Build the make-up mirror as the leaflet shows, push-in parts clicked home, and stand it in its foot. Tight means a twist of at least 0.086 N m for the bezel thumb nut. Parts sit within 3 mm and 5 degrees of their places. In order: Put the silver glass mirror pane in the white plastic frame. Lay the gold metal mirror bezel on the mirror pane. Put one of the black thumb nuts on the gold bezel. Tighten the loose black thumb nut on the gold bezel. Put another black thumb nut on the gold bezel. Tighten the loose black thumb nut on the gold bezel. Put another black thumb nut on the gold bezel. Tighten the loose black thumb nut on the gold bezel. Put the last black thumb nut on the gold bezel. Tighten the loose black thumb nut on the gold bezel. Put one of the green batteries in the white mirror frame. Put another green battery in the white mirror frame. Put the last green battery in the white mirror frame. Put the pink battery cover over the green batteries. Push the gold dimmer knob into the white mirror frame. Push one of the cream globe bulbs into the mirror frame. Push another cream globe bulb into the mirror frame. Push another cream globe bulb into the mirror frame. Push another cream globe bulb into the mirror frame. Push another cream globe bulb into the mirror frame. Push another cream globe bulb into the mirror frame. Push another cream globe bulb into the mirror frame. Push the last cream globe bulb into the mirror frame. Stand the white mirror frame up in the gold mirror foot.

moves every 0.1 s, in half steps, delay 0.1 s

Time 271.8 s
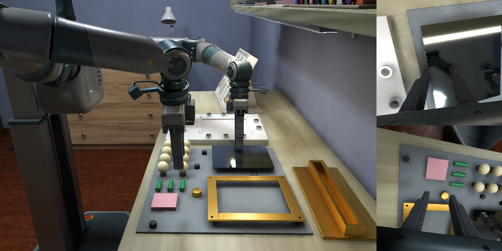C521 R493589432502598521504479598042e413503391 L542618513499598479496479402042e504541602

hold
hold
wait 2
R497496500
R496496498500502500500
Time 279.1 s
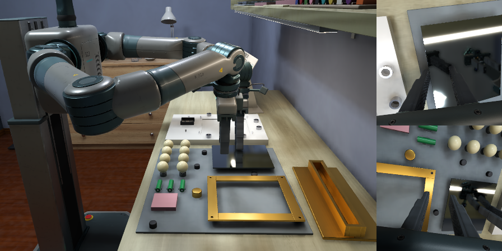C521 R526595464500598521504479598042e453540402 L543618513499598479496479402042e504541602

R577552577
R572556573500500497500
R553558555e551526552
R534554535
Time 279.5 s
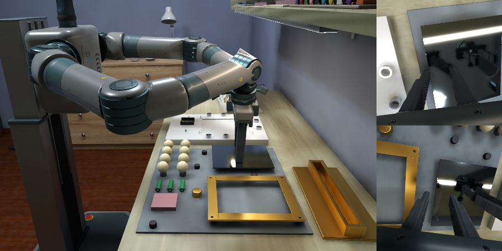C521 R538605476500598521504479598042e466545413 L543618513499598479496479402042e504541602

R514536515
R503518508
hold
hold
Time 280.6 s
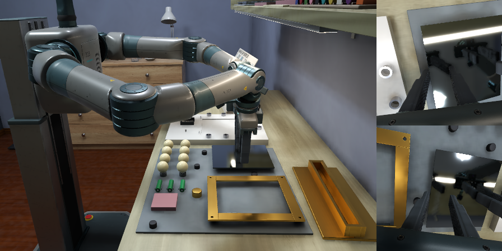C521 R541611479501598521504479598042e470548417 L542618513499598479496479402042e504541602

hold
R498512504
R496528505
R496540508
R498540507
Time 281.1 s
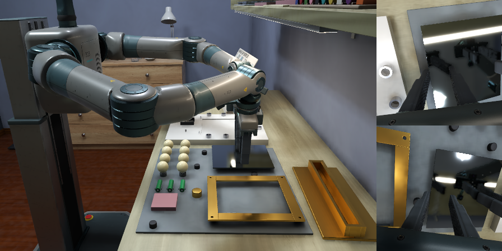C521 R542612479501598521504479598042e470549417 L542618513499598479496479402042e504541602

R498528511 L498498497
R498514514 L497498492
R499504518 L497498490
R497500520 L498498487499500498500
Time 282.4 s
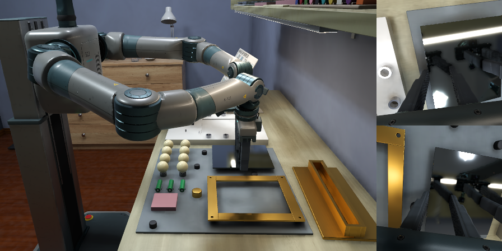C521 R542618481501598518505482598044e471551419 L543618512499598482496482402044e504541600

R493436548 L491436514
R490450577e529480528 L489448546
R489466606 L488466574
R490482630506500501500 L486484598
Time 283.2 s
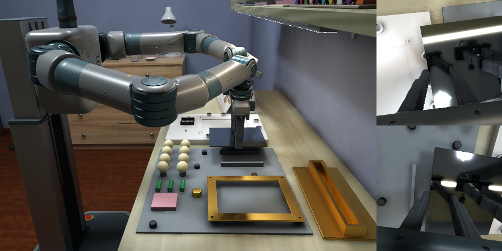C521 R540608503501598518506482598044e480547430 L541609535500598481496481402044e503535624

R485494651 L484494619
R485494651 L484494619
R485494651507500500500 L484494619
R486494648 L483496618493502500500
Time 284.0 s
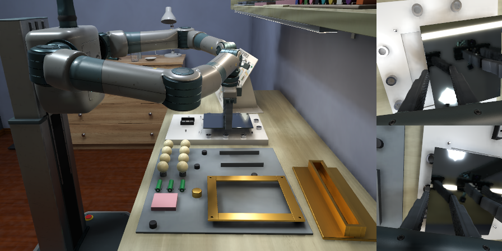C521 R536609546501598518506482598044e495548459 L537609577499598481495481402044e492534661

R494526549 L493528520
R496520531 L494522499
R497510520 L494510489
hold
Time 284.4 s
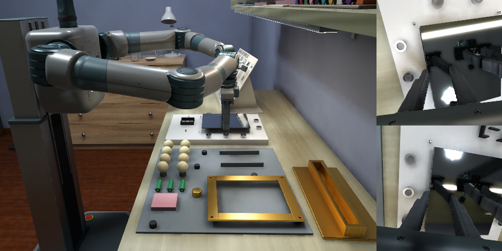C521 R535613554501598518506482598044e496550465 L537613585499598481494481402044e488536667

hold
hold
hold
R497498512 L494502482
R496504511506502498500 L493508480
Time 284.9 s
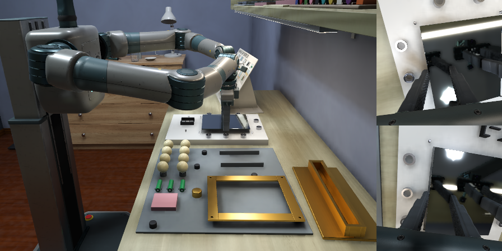C521 R535614554501598518506482598044e496550466 L537614585499598482494482402044e488536667

R494510509 L492514479
R494512512 L493514480
hold
hold
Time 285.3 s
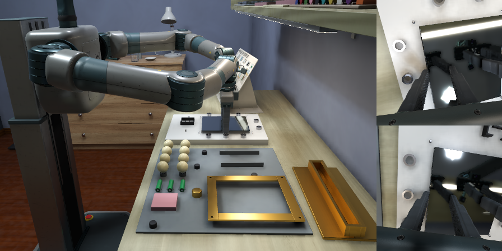C521 R535616554501598518507482598044e496551465 L536616585499598482494482402044e489538667

R498496514
hold
hold
R497494510 L495496486
R498494507 L496496491
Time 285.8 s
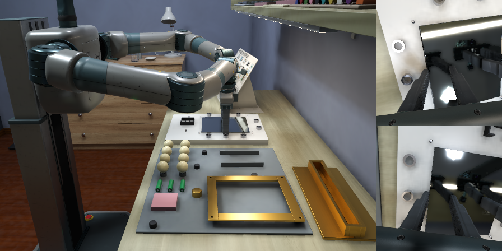C521 R535617554501598518507482598044e496552465 L536617585499598482494482402044e489538667

R497492502 L495496494
R497494500 L496496498
R498494497 L496496501
R498494494 L497496502
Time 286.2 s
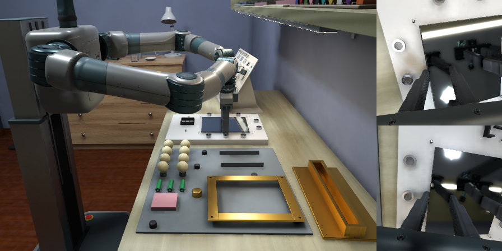C521 R534617553502598519507481598042e496552464 L536617585499598480494480402042e488538667

R498494491 L498494507
R497492490 L498492507
R497484492 L499484506
R496474495 L500476503
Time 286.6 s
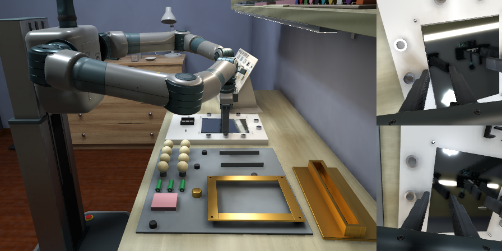C521 R534616552502598520507479598042e495552462 L536616586499598479494479402042e487538669

R498476497 L498476501
L497484500
R497494500
hold
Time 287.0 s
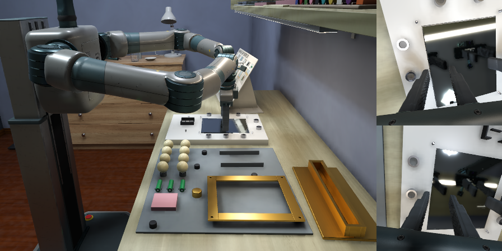C521 R534613552502598521507479598042e495551462 L536613587499598479494479402042e487537669

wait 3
R498498497 L498496497
hold
hold
L498498497
hold
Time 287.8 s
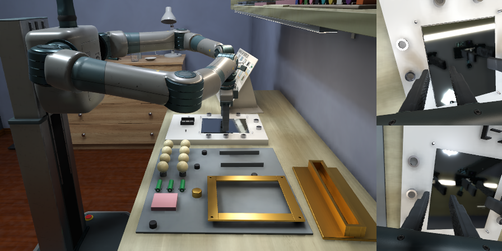C521 R534613552502598521507479598042e495551462 L536613586499598479494479402042e487537669

hold
R497498500500500500460 L498498501500500500460
R497498502500500500460 L500498503500500500460
R497498502500500500460 L500498503500500500473
hold
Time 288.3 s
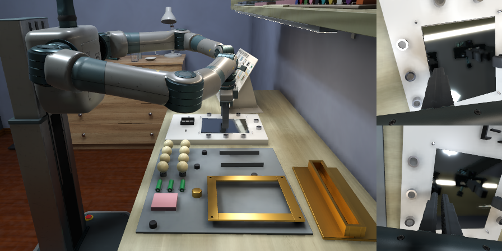C521 R534613552502598520507479598000e495551462 L536613586499598479494479402000e487537669

hold
R499500498 L497500500
R499508498 L497510500
R499518498 L497520500
R497522500 L499524498
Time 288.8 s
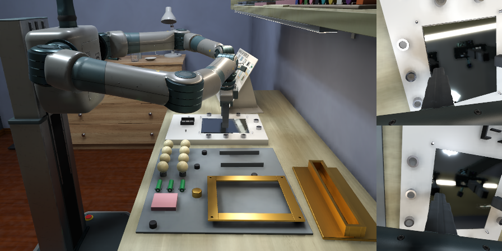C521 R534613552502598520507479598000e495551462 L536614587499598479494479402000e487537669

R497520500 L499520498
R497514500 L499514498
R499508498 L499508498
R499504498 L499504498
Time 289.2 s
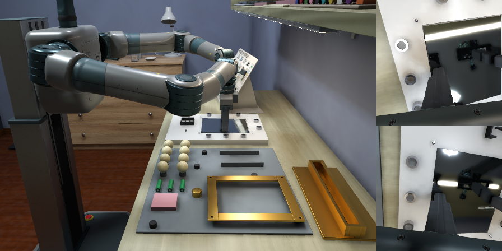C521 R534617552502598520507480598000e495553462 L536617587499598479494479402000e487539669

hold
R500500500
L500502500
R503500500 L502502499
L503502500
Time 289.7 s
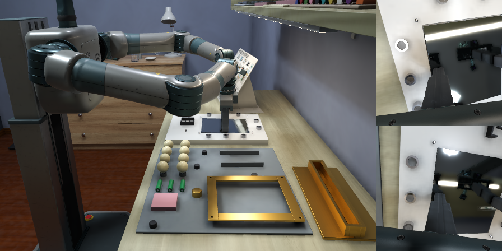C521 R534617552502598520507480598000e495554463 L536617587498598479494479402000e487540669

R501500502 L501502502
hold
R499496498 L499498498
R499496496 L499498496
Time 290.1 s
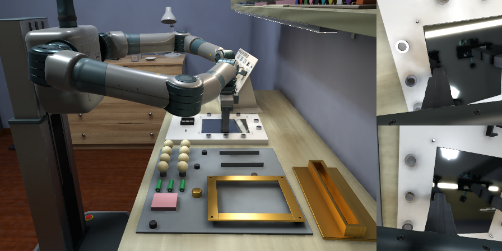C521 R535618553502598520507480598000e495554463 L537618587499598479494479402000e487540669

R496496495 L498498497
L496498498
R494494499 L494494499
R494490499 L494488499
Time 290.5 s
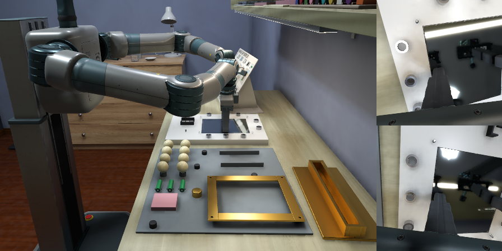C521 R535618552502598520507479598000e495554462 L537618587499598479494479402000e487540669

R496482501 L496480498
R496476498 L496476498
R497480500 L497480500
L497488500
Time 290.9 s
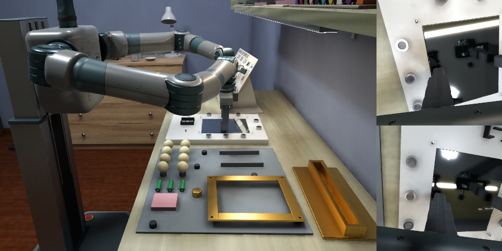C521 R534615552502598521507479598000e495553462 L536615587499598479494479402000e487539669

R497494500
hold
hold
R498474484 L492468503e500480503
R498452464500500500539e500488490 L483438510e492464513
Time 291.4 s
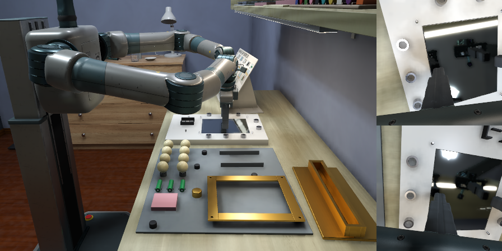C521 R534614552502598520507480598000e495552462 L536614587499598479494479402000e487538669

R497450425497500500500e487468445 L462412529504500499500
R493468390496498501500e476472421 L437406547507500500500
R491486364496498501500 L421406561510498500500
R492494356496498501500 L413408567510498500500
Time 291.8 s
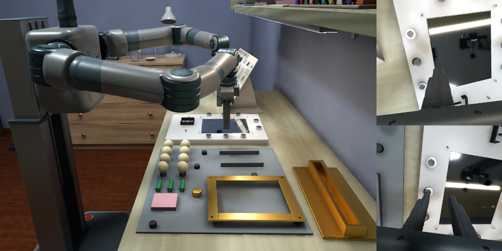C521 R534608540502598519506481598039e493548455 L530601592499598481494481402000e484531674

R493498353494500502500 L411410571510498500500
R493500353493500500500 L409410573510500500500e439450558
R493500353493500500500 L409410573510500500500
R493500353493498500500e443490413 L408410574511500502500
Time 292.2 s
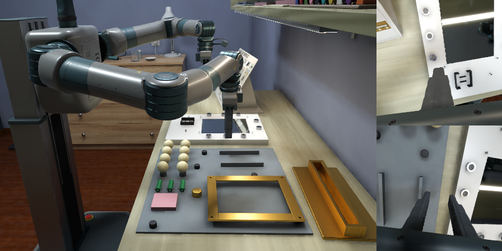C521 R533607516501599516506484599039e485547438 L516587603501599487495487401000e474523685

R493498353493498500500e443488420 L408412574511498502500
R493498353493498500500e441488424 L408412574510498503500
R493498353493500500500e439492428 L409412573510498503500
R494500355493500500500e442490436 L411410574510500503500
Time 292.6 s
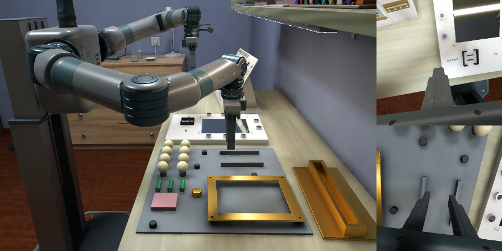C521 R533607492501599512505487599039e475545423 L501573615501600492496492400000e462516694

R494500355493500500500 L409410573511500502500
R494500355493500500500 L411412571510500500500
R493498353493500500500 L422422563510500500500
R493498353493500500500 L435438551
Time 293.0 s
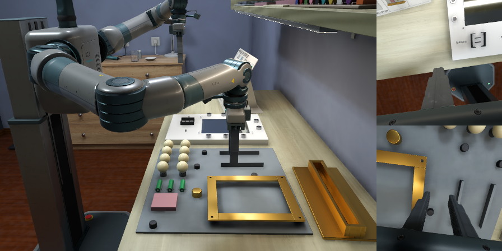C521 R532608469501600509505491599039e465544412 L487558627501600497496497400000e450512701

R493498353493498500500 L460462533
R494500355493498500500e454492465 L479480516
R494500355493498500500e456486468
R494498355493500500500 L497496500501498502500
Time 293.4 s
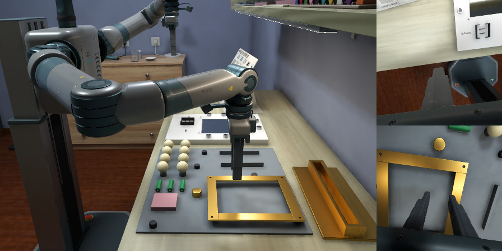C521 R531608445500600506504494600039e455543404 L481552632501600499496499400000e443511704

R494498355493500500500 L497498500
R492500359493500500500
R493516388493500500500
R496530421
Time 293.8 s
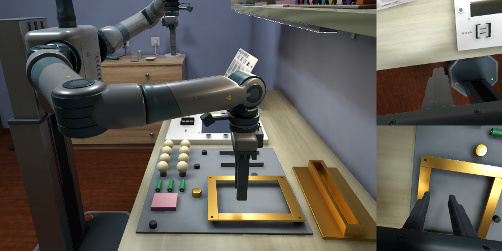C521 R531608421500600502504498600039e448541399 L481552632500600500497500400000e443511704

R497528460
R498516481
hold
hold
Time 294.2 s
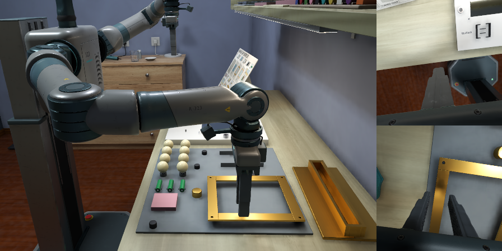C521 R531612413500600501504499600039e447543398 L481552632500600500497500400000e443511704

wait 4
R498498504 L500500503
hold
hold
hold
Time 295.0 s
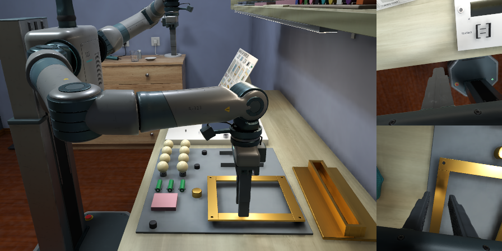C521 R531612414500600500504500600039e446543398 L481552632500600500497500400000e443511704

hold
R498512501500500500497
R498524504
R498534504
R497534502
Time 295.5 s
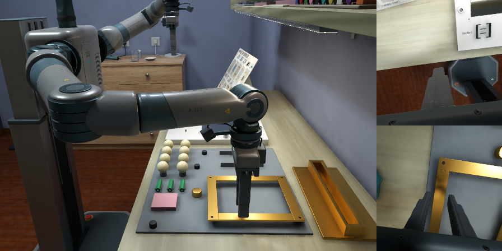C521 R531614414500600500504500600036e447543398 L481552633500600500497500400000e443511704

R498524501
R497512500499498498500 L496498501
hold
hold
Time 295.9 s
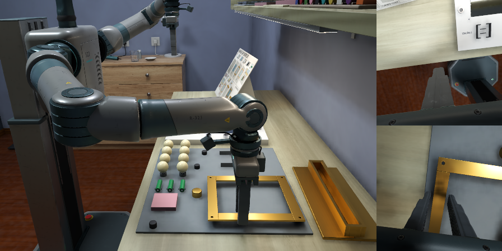C521 R530619414500600500504500600036e447545399 L481552632500600500497500400000e443511704

R498498501500500500500
R498498501500500500464
hold
hold
hold
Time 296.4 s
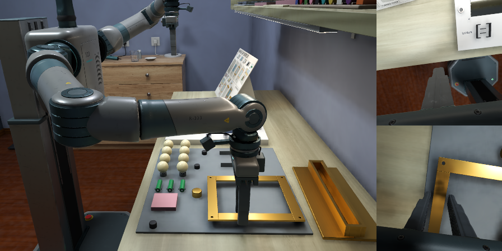C521 R530619414500600500503500600036e447545399 L481552633500600500497500400000e443511704

hold
hold
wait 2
R498464501
R498434501
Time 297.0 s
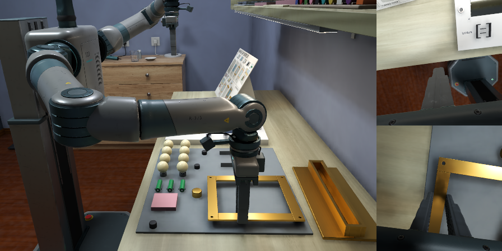C521 R530619414500600500503500600026e446545398 L481552633500600500497500400000e443511704

R500408500e502464499 L498498501
R498408501e506466501
R498434501e503472500
hold
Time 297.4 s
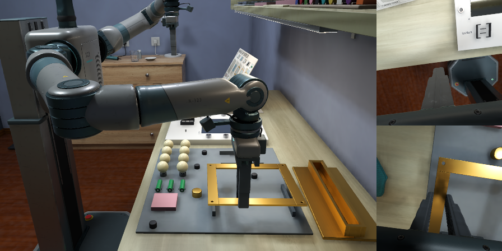C521 R530606414500600499503501600026e446541398 L481552633500600500497500400000e443511704

R498486501
hold
hold
R497496502
B500503500
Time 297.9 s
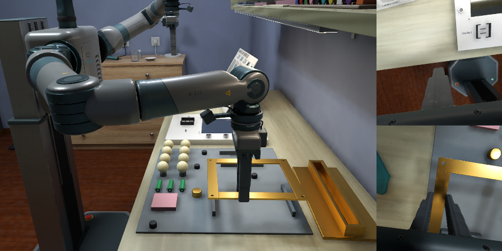C521 R531604414500600499503501600025e447539398 L481552632500600500497500400000e443511704

B500512500
B499526499
R499492508502500499500 B499539499
B499550499
